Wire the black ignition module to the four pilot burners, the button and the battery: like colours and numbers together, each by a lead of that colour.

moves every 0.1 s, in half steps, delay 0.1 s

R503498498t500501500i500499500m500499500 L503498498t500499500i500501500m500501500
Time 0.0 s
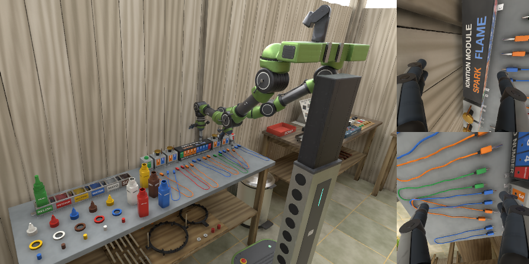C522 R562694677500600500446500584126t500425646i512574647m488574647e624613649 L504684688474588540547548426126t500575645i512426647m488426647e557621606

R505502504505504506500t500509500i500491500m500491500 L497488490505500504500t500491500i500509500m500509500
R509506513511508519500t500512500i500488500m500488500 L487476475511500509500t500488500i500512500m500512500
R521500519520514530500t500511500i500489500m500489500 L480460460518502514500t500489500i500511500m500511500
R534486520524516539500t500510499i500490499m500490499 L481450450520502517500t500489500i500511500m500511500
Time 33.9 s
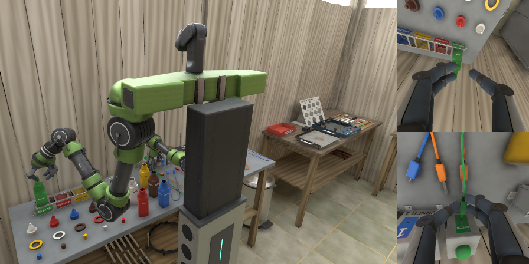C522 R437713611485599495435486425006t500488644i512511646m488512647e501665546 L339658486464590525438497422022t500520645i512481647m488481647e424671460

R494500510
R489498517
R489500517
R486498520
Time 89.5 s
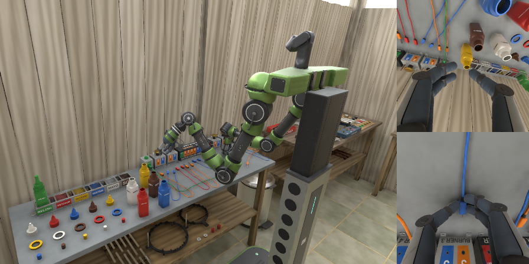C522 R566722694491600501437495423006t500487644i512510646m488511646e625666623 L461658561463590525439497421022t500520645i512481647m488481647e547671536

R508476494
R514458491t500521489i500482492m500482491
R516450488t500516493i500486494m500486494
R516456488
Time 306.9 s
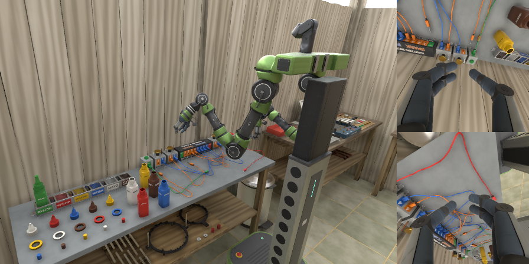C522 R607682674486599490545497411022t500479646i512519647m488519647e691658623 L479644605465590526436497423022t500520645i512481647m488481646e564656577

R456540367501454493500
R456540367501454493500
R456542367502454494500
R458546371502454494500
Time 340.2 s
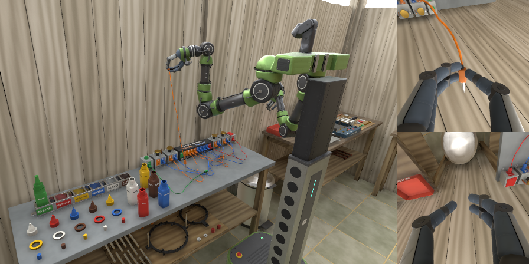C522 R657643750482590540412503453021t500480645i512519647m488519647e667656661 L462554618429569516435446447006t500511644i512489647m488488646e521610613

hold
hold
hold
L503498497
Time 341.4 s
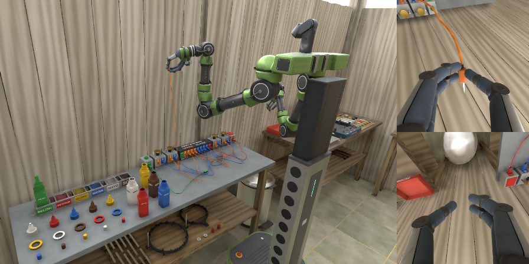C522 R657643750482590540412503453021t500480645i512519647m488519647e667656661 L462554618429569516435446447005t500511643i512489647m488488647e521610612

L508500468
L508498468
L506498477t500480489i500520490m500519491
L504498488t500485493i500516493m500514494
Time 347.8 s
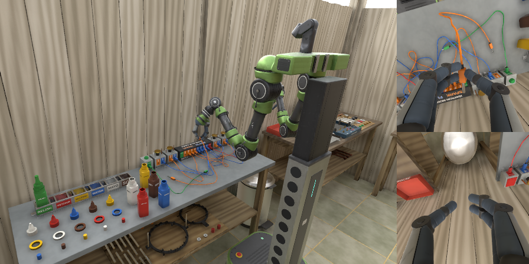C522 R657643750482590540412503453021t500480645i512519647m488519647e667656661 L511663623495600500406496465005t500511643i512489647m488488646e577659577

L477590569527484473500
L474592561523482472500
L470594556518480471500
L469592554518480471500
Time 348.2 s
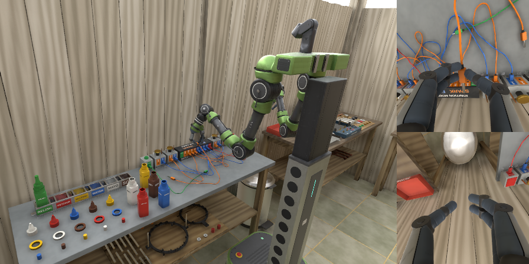C522 R657643750482590540412503453021t500480645i512519647m488519647e667656661 L506682636514598516413520455005t500511643i512489647m488488646e572657580

L468592552517480473500
L471592551519480474500
L470592550517480475500
L472590547516480477500
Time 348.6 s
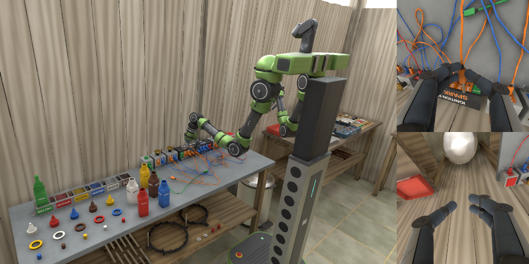C522 R657643750482590540412503453021t500480645i512519647m488519647e667656661 L502696645526593527422537449005t500511643i512489647m488488646e566655584

L473582543514484483500
L477574535509490489500
L481560526507494495500
L485548519
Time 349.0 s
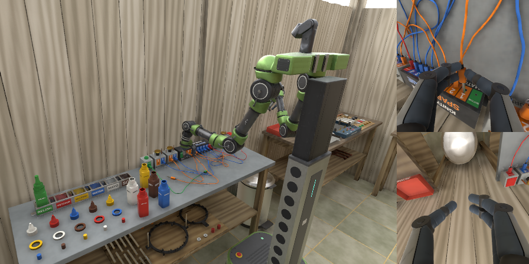C522 R657643750482590540412503453021t500480645i512519647m488519647e667656661 L497710652532588534430547446005t500511643i512489647m488488646e559652588

L491528511
Lt500480489i500520490m500519491
Lt500485493i500516493m500514494
hold
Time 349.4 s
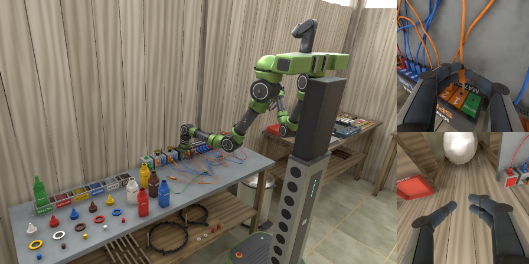C522 R657643750482590540412503453021t500480645i512519647m488519647e667656661 L496714654532588535430547446006t500511643i512489647m488488647e558652589

hold
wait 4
L500496497498512499500
L500496497497522497500
L497496497495526496500
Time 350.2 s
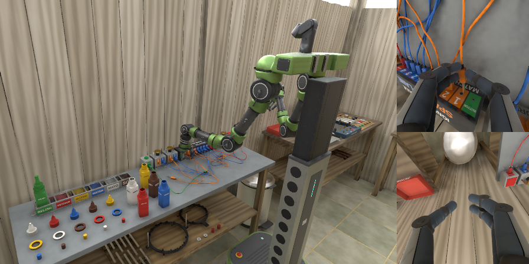C522 R657643750482590540412503453021t500480645i512519647m488519647e667656661 L496714654533588534428547449006t500511643i512489647m488488647e557651590

L498498499495524496500
hold
hold
L503498497500502500500
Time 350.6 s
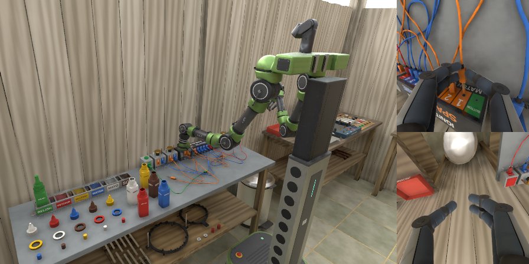C522 R657643750482590540412503453021t500480645i512519647m488519647e667656661 L496713654539588527423547457006t500511643i512489647m488488647e555650592

hold
hold
L495500506
L489500514
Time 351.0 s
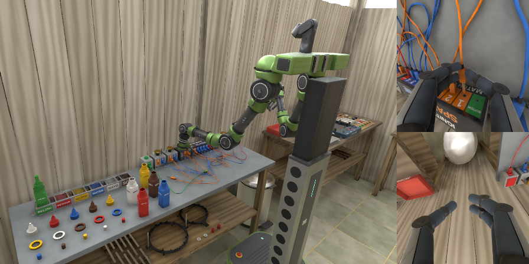C522 R657643750482590540412503453021t500480645i512519647m488519647e667656661 L496713653539588527423547457006t500511643i512489647m488488647e555650592

L484500520
L485498519
L490498512
hold
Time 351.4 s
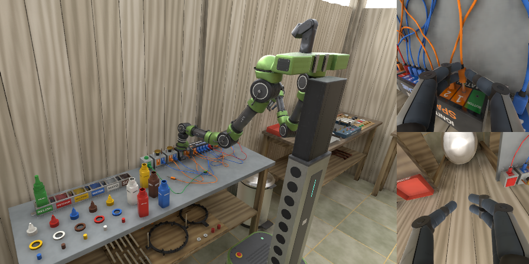C522 R657643750482590540412503453021t500480645i512519647m488519647e667656661 L493714657539588527423547457006t500511643i512489647m488488647e552647595

L500498500
hold
hold
L494498508
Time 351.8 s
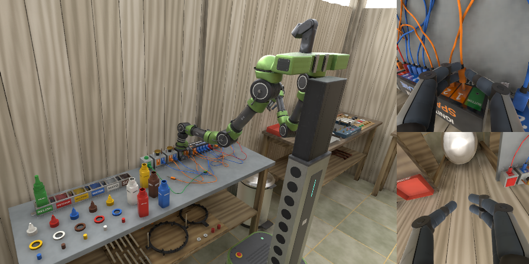C522 R657643750482590540412503453021t500480645i512519647m488519647e667656661 L493714657539588527423547457006t500511643i512489647m488488647e551647595

L487498516
L481498523
L479498526t500482491i500518491m500517492
L479498526t500480489i500520490m500519491
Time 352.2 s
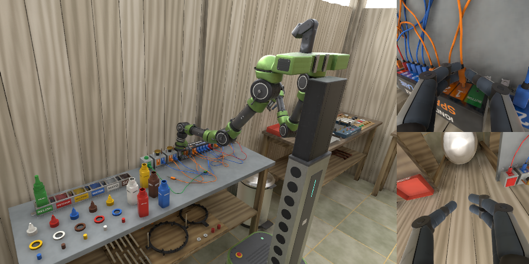C522 R657643750482590540412503453021t500480645i512519647m488519647e667656661 L491714659540588526423548457006t500511643i512489647m488488647e548644598

L475496528t500478488i500522489m500521490
L480498525
L487496516
L496496505502500504500
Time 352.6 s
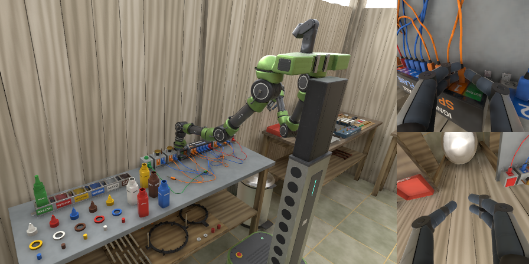C522 R657643749482590540412503453021t500480645i512519647m488519647e667656661 L490714661540588526423548457005t500510643i512488647m488487646e546641600

L504496495
L505498494
hold
hold
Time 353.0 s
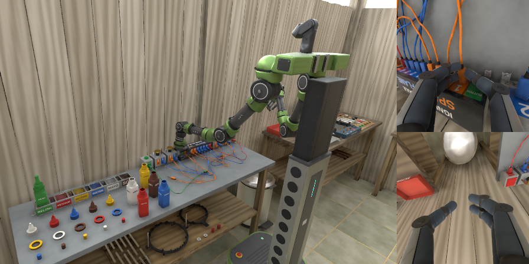C522 R657643750482590540412503453021t500480645i512519647m488519647e667656662 L490714661539588526422547458005t500511643i512489647m488488646e548643599

hold
Lt500480490i500520490m500519491
Lt500483492i500517492m500516493
Lt500489495i500512494m500511495
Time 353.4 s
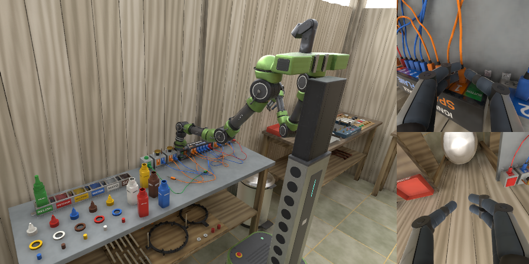C522 R657643750482590540412503453021t500480645i512519647m488519647e667656661 L490714661539588526422547457006t500511643i512489647m488487647e548644599

Lt500500499i500501498m500501498
Lt500508502i500493500m500494500
Lt500509502i500492500m500493500
Lt500509503i500492501m500494501
Lt500504501i500496500m500497500
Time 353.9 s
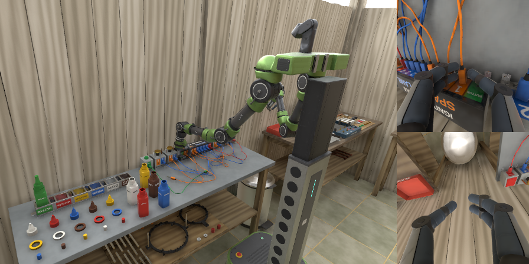C522 R657643750482590540412503453021t500480645i512519647m488519647e667656661 L490714661539588526423547457021t500520645i512482647m488482646e548644598

Lt500501500i500499500
L500494497t500499500
L496478489t500499500
L492460475500498500500
L492450450499492504500
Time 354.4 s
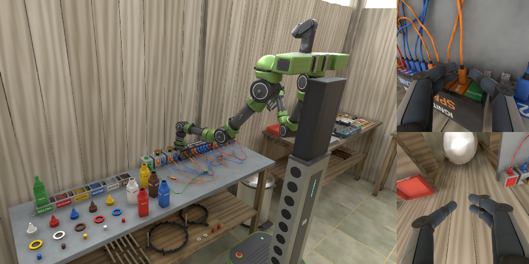C522 R657643750482590540412503453021t500480645i512519647m488519647e667656661 L490712660539588526423547457023t500520646i512480647m488481646e548644597

L492450424495484509500
L487466402491476514500
L478482390489470517500
L474494383486466520500m500501500
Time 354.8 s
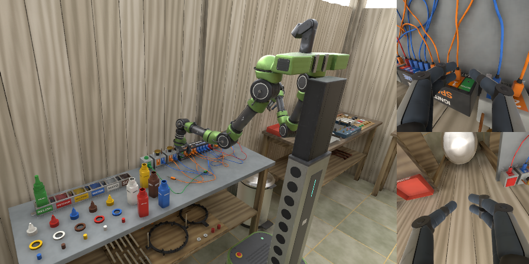C522 R657643750482590540412503453021t500480645i512519647m488519647e667656661 L486704645529592527426539446023t500520646i512480647m488480646e554650589

L470498381485464521500
L470498381484464520500
L469500382482464519500
L470500381481464518500
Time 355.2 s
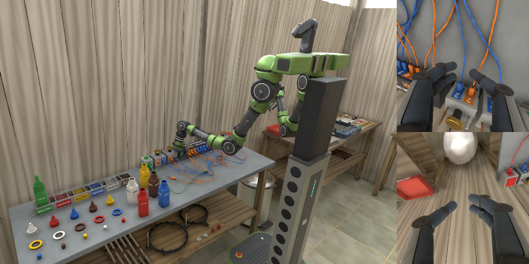C522 R657643750482590540412503453021t500480645i512519647m488519647e667656661 L481704626513596524434527430022t500520646i512480647m488481646e560654581

L471500384481464518500
L471498389482466516500
L475500400481468513500
L480498422487476510500
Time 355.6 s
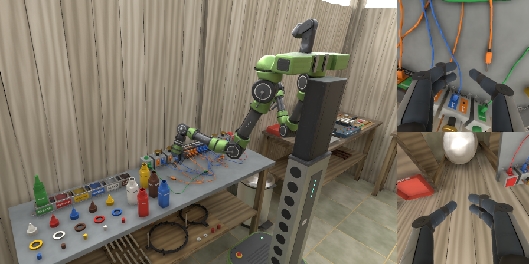C522 R657643750482590540412503453021t500480645i512519647m488519647e667656661 L476704606499599515449512415022t500520646i512480647m488481646e563656576

L488498449489484507500
L493498474
L499500489
hold
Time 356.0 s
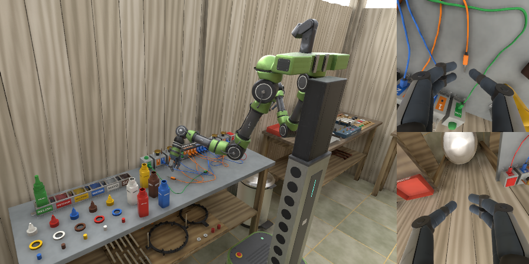C522 R657643750482590540412503453021t500480645i512519647m488519647e667656661 L473704597494599509457506410022t500520646i512480647m488481646e563656575

hold
L501514498
L501532496
L501552496
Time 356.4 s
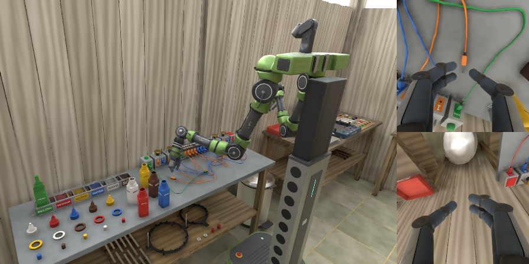C522 R657643750482590540412503453021t500480645i512519647m488519647e667656661 L473707597494599508457505410022t500520646i512480647m488481646e563656575

L501560496500498500500
L501560496
L500554497
L501544498
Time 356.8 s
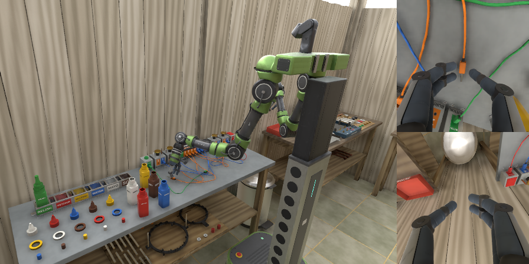C522 R657643750482590540412503453021t500480645i512519647m488519647e667656661 L473717597495600508457505410022t500520646i512480647m488481646e563656575

L501534498
L501520498
hold
hold
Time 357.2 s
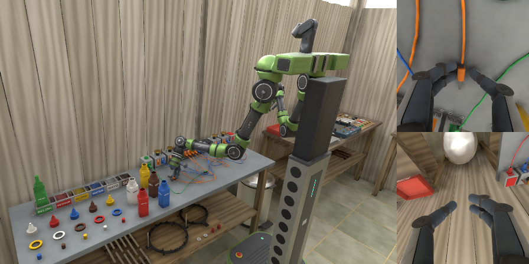C522 R657643750482590540412503453021t500480645i512519647m488519647e667656661 L473721596494600508458505410021t500519645i512480647m488481646e563656575

hold
Lt500497500i500504500m500503500
Lt500496500i500505500m500504500
Lt500496500i500505500
Lt500496500i500505500m500504500
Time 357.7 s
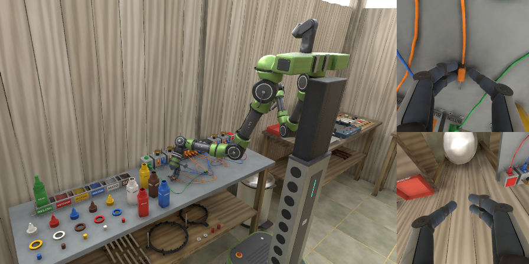C522 R657643750482590540412503453021t500480645i512519647m488519647e667656661 L473721596494600508458505410015t500517645i512485647m488484646e563656575

Lt500496500i500505500m500504500
Lt500496500i500505500m500504500
Lt500501500i500501500m500499500
Lt500491496i500508497m500507497
